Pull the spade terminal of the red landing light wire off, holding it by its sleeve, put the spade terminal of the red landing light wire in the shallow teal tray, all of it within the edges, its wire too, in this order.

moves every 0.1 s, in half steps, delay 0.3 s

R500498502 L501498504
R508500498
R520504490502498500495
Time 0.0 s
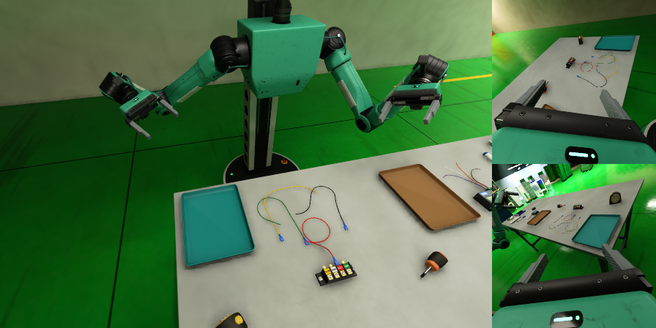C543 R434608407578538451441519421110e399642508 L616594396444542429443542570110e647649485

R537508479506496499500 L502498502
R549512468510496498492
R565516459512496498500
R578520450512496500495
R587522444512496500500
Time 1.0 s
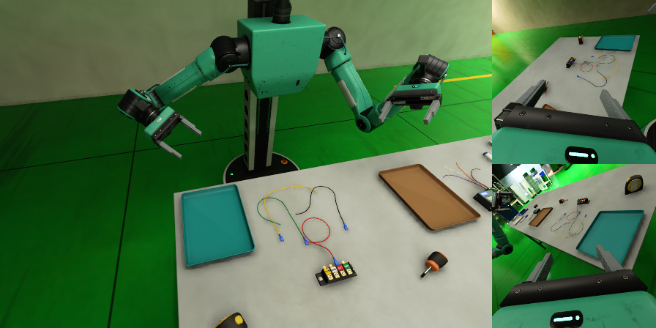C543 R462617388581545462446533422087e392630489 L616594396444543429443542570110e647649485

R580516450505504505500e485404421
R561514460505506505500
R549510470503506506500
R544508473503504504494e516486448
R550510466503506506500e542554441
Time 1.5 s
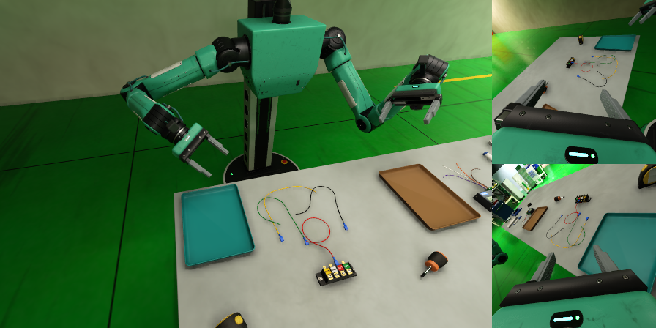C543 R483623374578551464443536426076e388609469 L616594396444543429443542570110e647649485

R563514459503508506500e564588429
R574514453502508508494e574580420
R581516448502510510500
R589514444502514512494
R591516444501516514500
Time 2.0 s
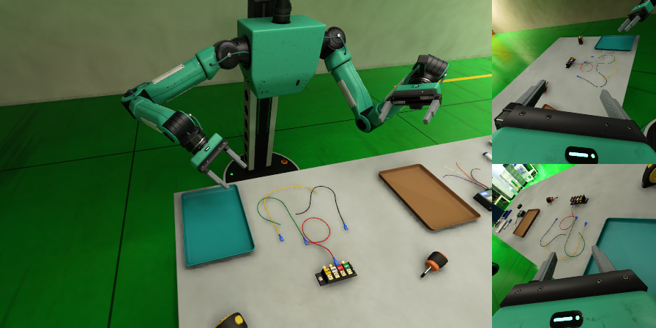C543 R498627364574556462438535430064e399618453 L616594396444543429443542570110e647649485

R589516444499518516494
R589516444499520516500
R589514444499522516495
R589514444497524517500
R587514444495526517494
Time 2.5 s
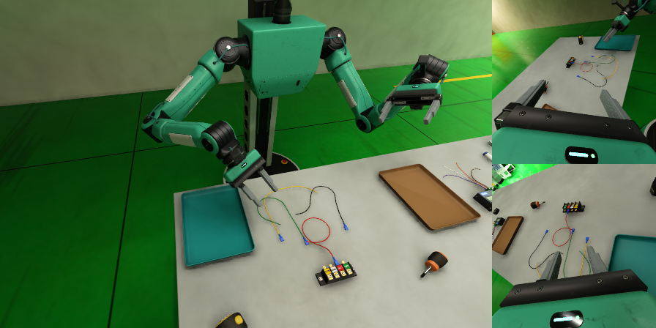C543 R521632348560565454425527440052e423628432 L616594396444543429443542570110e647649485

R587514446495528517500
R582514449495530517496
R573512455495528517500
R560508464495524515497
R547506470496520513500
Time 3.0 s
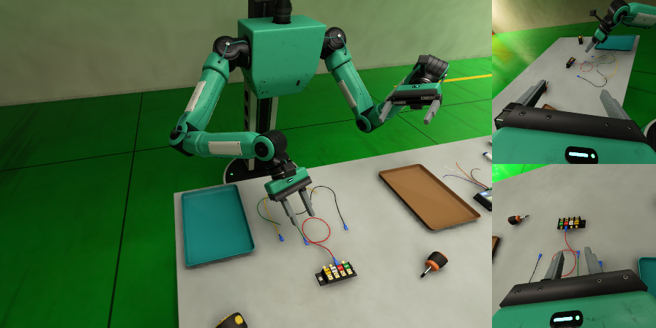C543 R544635333537571440410512458037e452629416 L616594396444543429443542570110e647649485

R537506479496516509500
R526504485497512507500
R515502491499508504500e527484491
R507500497e510480490
R502500500e501486494
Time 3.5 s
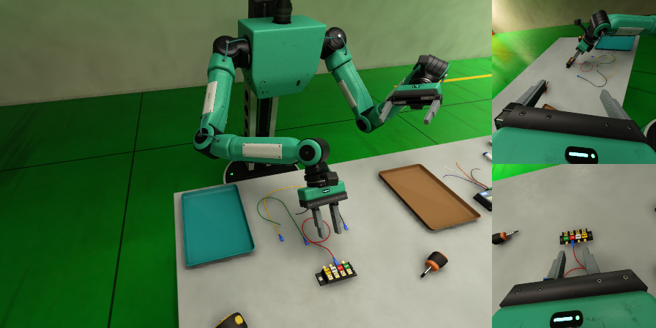C543 R556637326519572433404501473034e471626411 L616594396444542429443542570110e647649485

Re501492496
R498498500500500500500
R498498502
hold
R500504500500500500495
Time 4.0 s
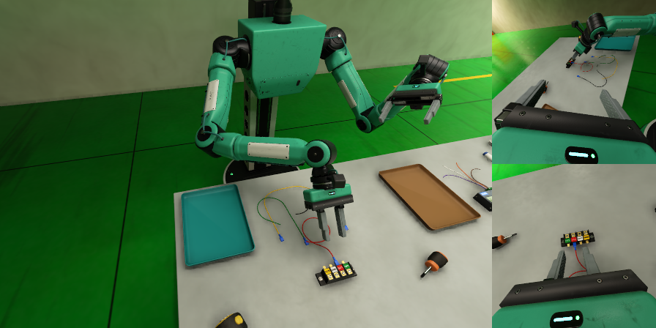C543 R557638325517572433403500475034e472622410 L616594396444542429443542570110e647649485

R501518494
R502532489500500500495
R503544485
R505548485498500500496e509506502
R503544485
R502534487
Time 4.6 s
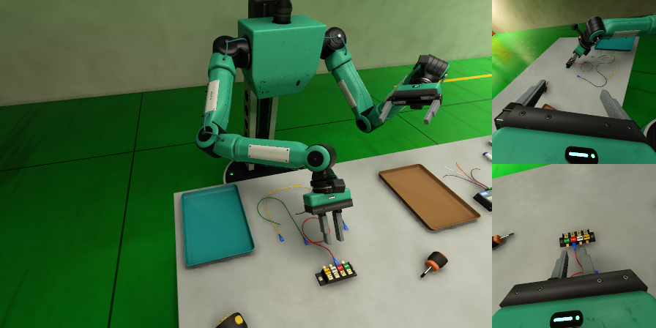C543 R558643323517572433403500475024e473624410 L616594396444542429443542570110e647649485

R501524494
R502514498
R500506500
R500502500
hold
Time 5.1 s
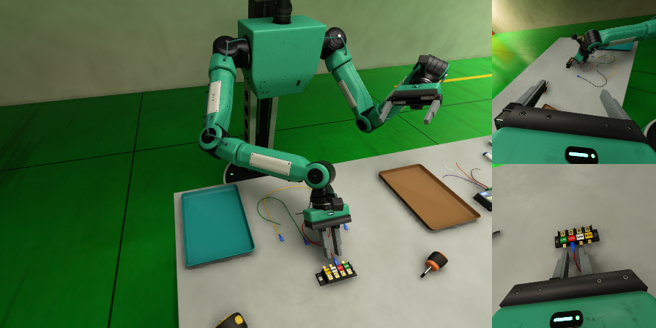C543 R559652319517572432403499475020e475626411 L616594396444542429443542570110e647649485

hold
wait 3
R499496504
R497494505
hold
hold
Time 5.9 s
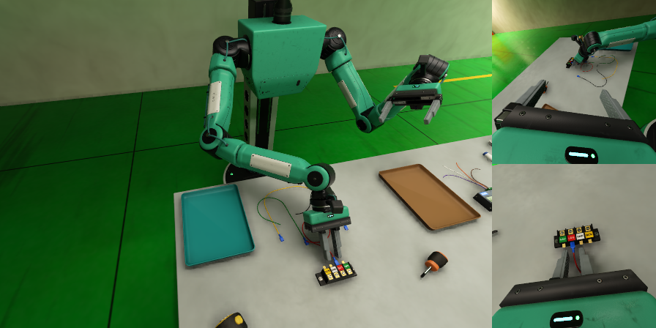C543 R559653319517572432403499475020e475626411 L616594396444542429443542570110e647649485

hold
R500502500500498500497
R500504500500498500494
hold
hold
R498496500500500500486
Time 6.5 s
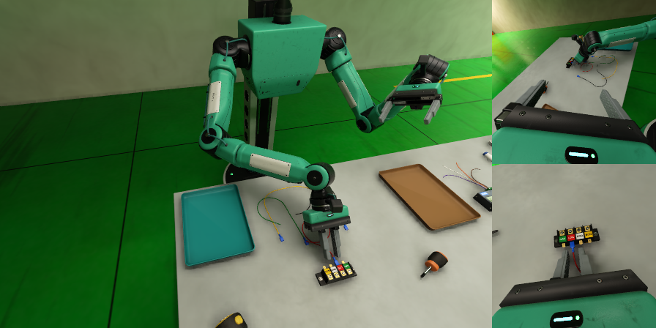C543 R559653319517572433403499475014e474626411 L616594396444542429443542570110e647649485

hold
R498496500
hold
hold
R497498505
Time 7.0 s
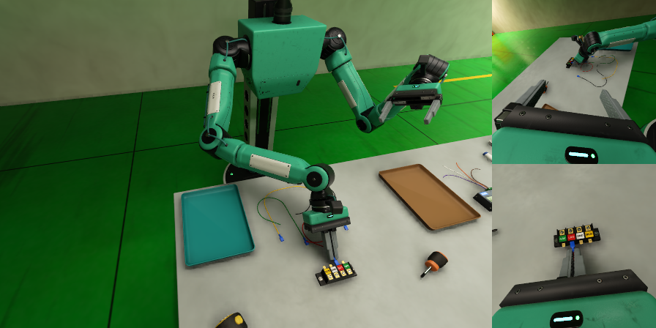C543 R559654319517572433403499474003e475626411 L616594396444542429443542570110e647649485

R496498509500498498500
R494496511500486498500
R490496512500476500500
R492496514500494502500
R499496515502522502500
R503496516502536502500e537488493
R503496518502534500500e533480490
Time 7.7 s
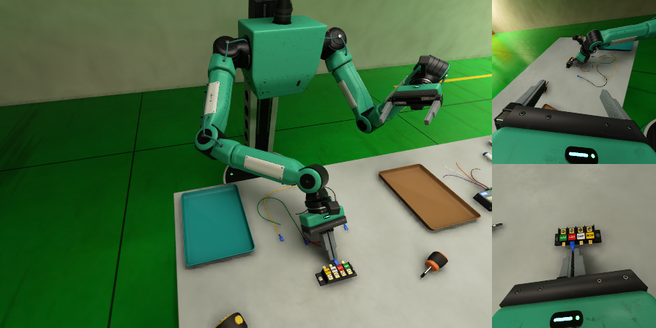C543 R559654319524571434406500466003e471626411 L616594396444543429443542570110e647649485

R499496516502508500500e498472488
R493496516502480500500e466474490
R489496514502464500500e450480495
R488496512502468502500
R493496516502494502500
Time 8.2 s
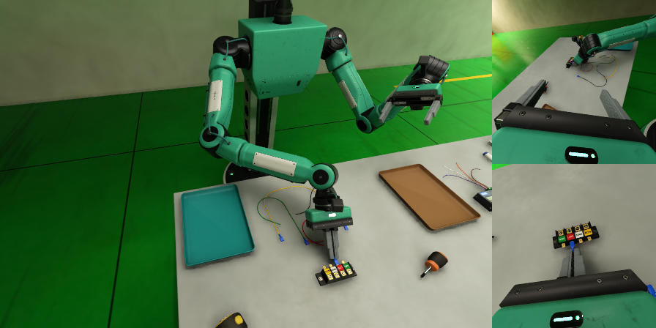C543 R559654320516571431402500478003e472621409 L616594396444542429443542571110e647649485

R499496516502520502500
R501496518502534502500
R504496520502534500500e540494494
R500496518502508500500e503482493
R493496516502480500500e471482496
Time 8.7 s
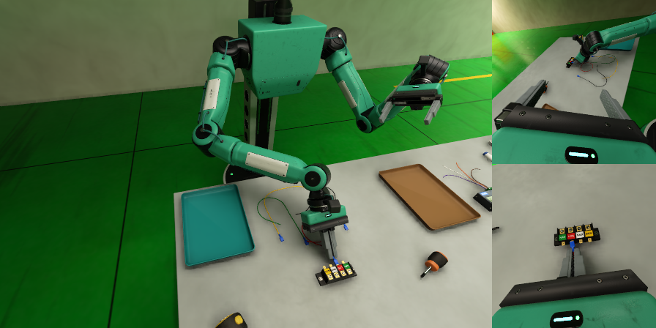C543 R559654320515571431402500478003e472620409 L616594396444543429443542570110e647649485

R489496514502464500500
R489496514502468502500
R494496513502494502500
R502496508500518500500
R505500503500520500500
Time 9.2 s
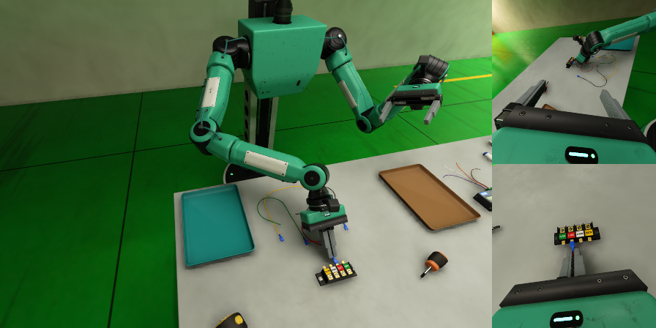C543 R558654321524571434406500466003e466617408 L616594397444542429443542570110e647649486

hold
hold
hold
R498498509
R497498517
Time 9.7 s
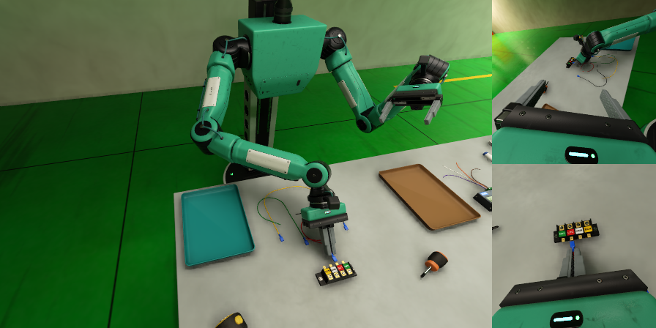C543 R558653322517572433403500475003e469617408 L616594396444542429443542570110e647649485

R494496524
R492488524
R490472520500502500500
R485452515500504500500
R476426513500506500500
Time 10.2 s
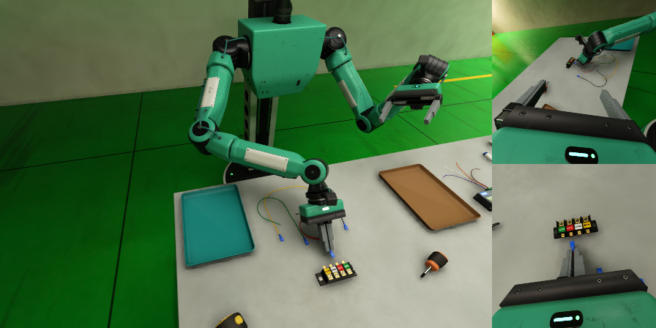C543 R557653326517572432403500475003e466618408 L616594396444542429443542570110e647649485

R470408516498508500500
R467400521498510500500
R467398521498510500500
R467398521500508500500
R467398519500508500500
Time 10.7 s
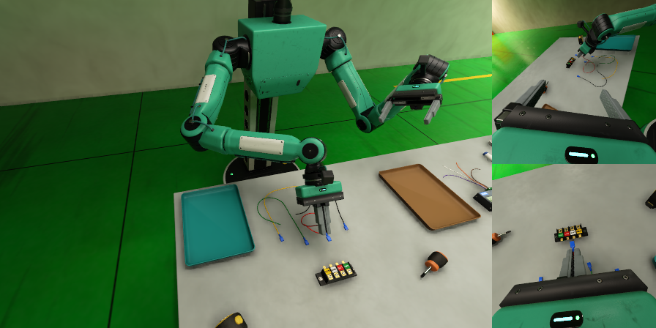C543 R551634330514571431402500481003e460611407 L616594396444542429443542570110e647649485

R465398519498510500500
R461400522498512500500e486450492
R450406524498512500500
R442412526498512500500
R430420526498514500500
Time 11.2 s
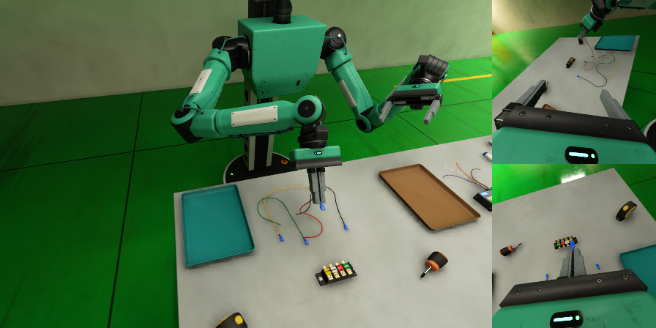C543 R542608334508570429401500489003e456600405 L616594396444542429443542570110e647649485

R422428527498516500500
R414438529498516500500
R410448530498516500500
R404456531496518501500
R400464532496518501500e427468533
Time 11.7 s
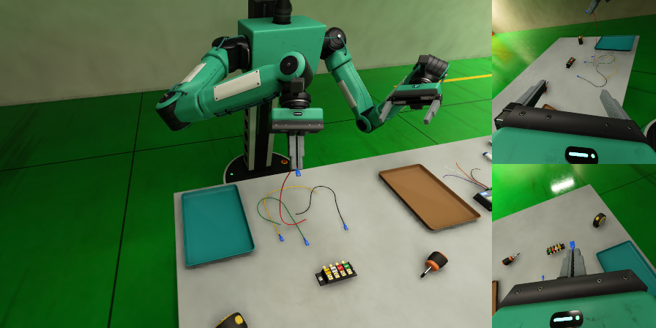C543 R524588341499568427400499501003e445591407 L616594396444542429443542570110e647649485

R399476534498518500500e422468538 Le498500500
R397484534498516500500
R397500534498516500500
R398502532498516500500
R406508532498514500500
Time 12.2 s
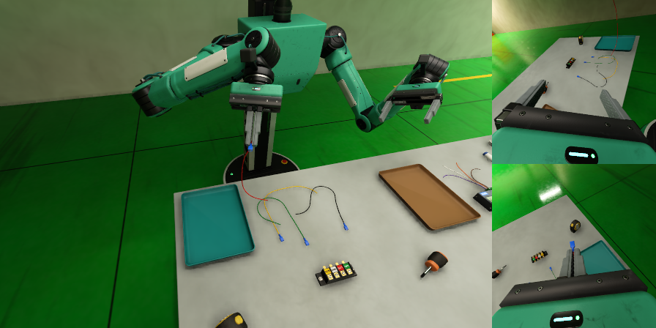C543 R498581349487566426401499516003e426585416 L616594397444543429443542570110e647650486

R420506530498512500500
R436504525498510500500
R447504519498510500500
R460502514
R472502512500504502500
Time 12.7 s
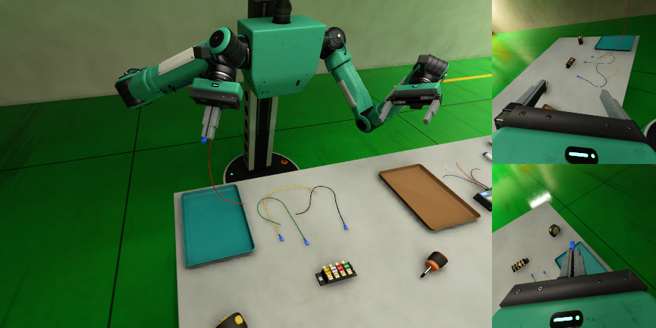C543 R475582356479565427404500528003e409586429 L616594396444543429443542570110e647649485

R485498509
R497498505500502500500
hold
hold
hold
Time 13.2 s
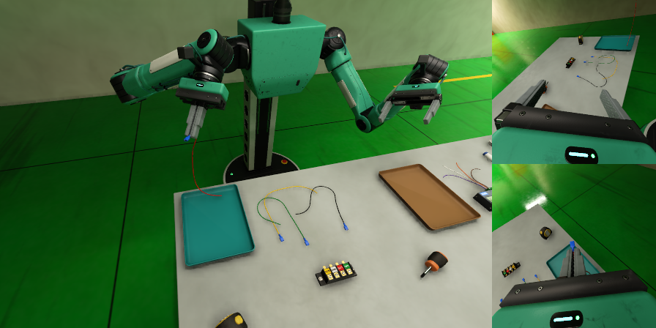C543 R468583358476564427405500531003e405586434 L616594396444543429443542570110e647649485

hold
R503496504
hold
hold
hold
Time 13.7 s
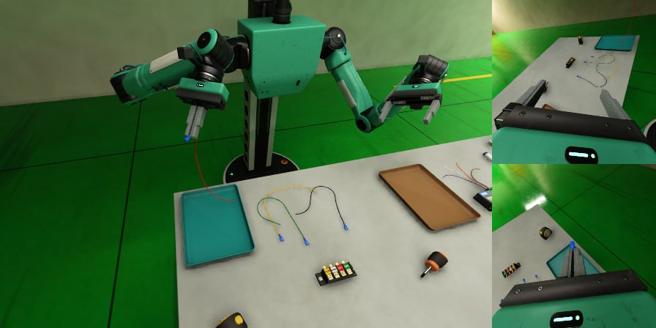C543 R468583358476564427405500532003e405586434 L616594396444543429443542570110e647649485

hold
hold
R503498504
hold
hold
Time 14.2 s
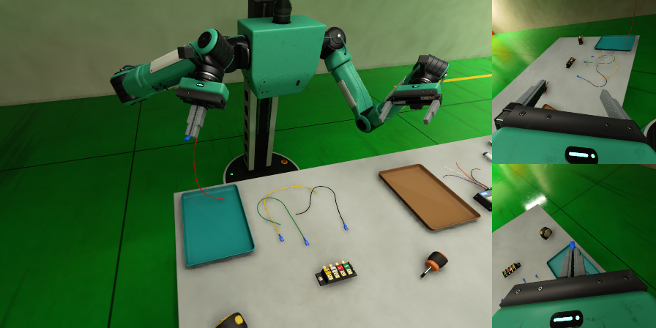C543 R468583358476564427405500532003e405586434 L616594396444543429443542570110e647649485

hold
hold
R510516498502498500500
R519536492504494499500
R531560484506490499500
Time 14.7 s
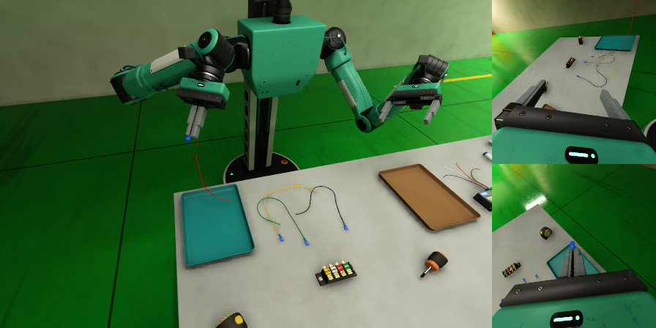C543 R468583358476564427405500532003e405586434 L616594396444543429443542570110e647649485

R537576481507488497500
R541586478507486497500e511522492
R539588478508486498500e511522492
R536586477510486498500e514524489
R536588475510486498500
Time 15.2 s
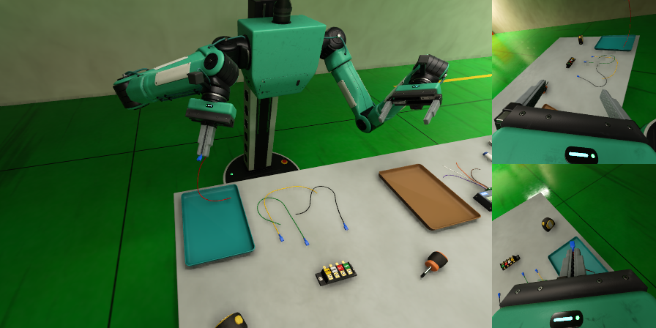C543 R476600353483569429403500524002e407591432 L616594396444543429443542570110e647649485

R533588473508486498500
R533588471508486498500
R531588470510486498500
R527586470510488498500
R523578471508488498500
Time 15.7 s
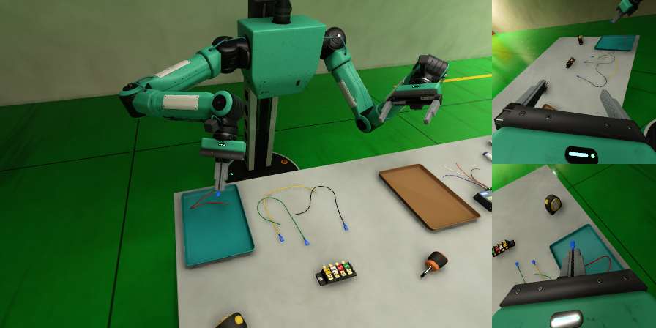C543 R485623346492575434401500511002e411598430 L616594396444543429443542570110e647649485

R519572474506488501500
R518562476506490501500
R515554481506492499500e520514488
R511542484504494499500
R508534486502494502500
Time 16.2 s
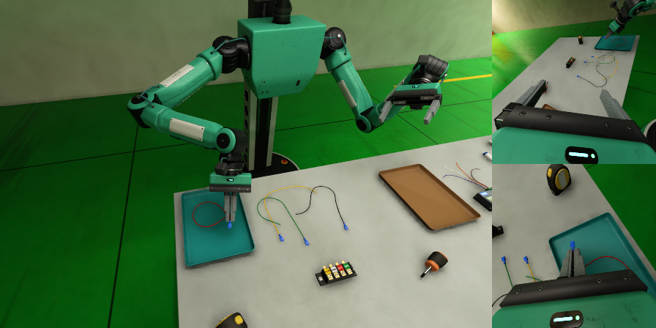C543 R491644338499580440400499501002e416605427 L616594396444543429443542570110e647649485

R506526491502496500500
R505518495502496500500
R502508498
hold
hold
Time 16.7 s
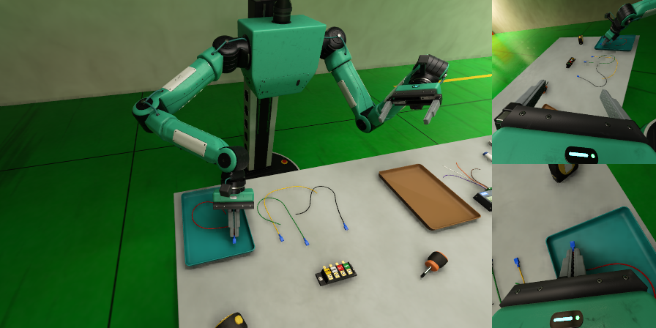C543 R493653334502582442400500496002e419608425 L616594396444543429443542570110e647649485

hold
R500496502500500500519
hold
hold
hold
R501490504
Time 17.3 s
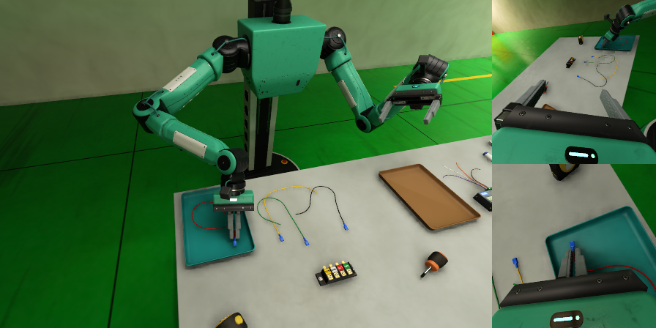C543 R493654334502582442400500496021e419608425 L616594396444543429443542570110e647649485

R501476506
R500456510500500500508
R501440516498500500500
R501424526494500499518
R500412541488500500500
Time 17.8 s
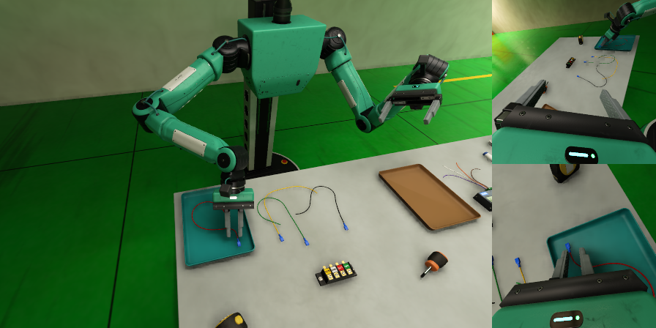C543 R493649335502582442400500496030e418606425 L616594396444543429443542570110e647649485

R497412549486500501512
R499422545485500499500
R499438535489500498506
R501454526492500500500
R501470518
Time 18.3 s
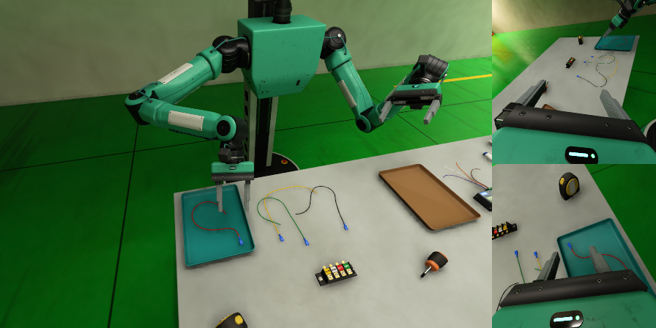C543 R492629344503576435400500496060e412601429 L616594396444542429443542570110e647649485

hold
hold
R500498502
hold
hold
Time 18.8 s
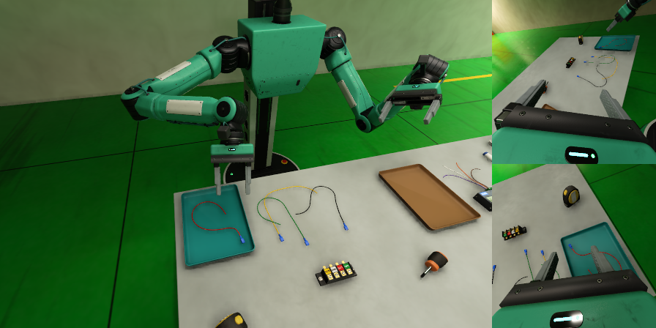C543 R492623348503573432400500496066e411599430 L616594396444543429443542570110e647649485

hold
hold
hold
hold
hold
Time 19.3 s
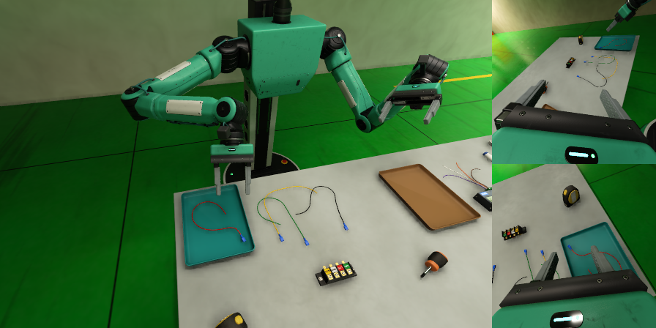C543 R492623348503573432400500496066e411599430 L616594396444543429443542570110e647649485

hold
hold
hold
hold
hold
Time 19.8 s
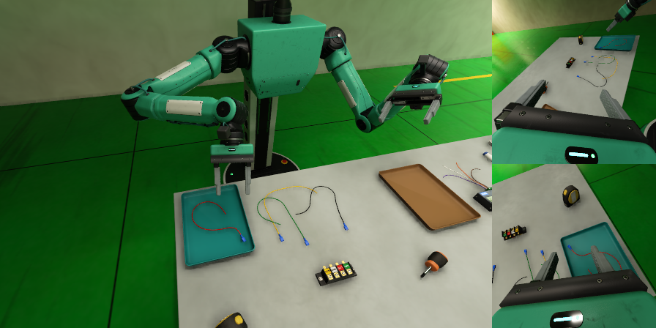C543 R492623348503573432400500496066e411599430 L616594396444543429443542570110e647649485

hold
hold
hold
hold
hold
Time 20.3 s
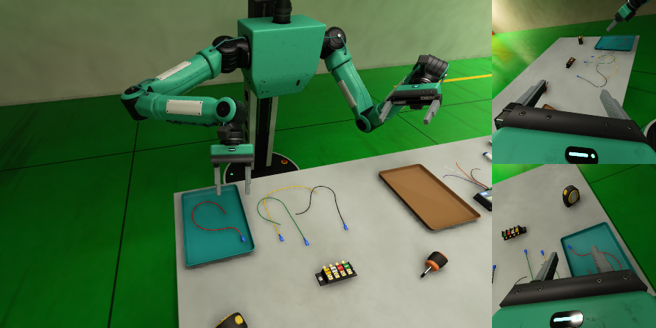C543 R492623348503573432400500496066e411599430 L616594396444543429443542570110e647649485

done
